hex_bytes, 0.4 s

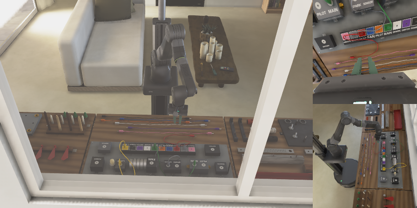R 130 1223 1361, 2 100 8, -99 1 14, 19. Base. Camera 1422, 0 63 78, 100 0 0

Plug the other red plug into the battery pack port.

6EC79488F880618B23D4D800800800
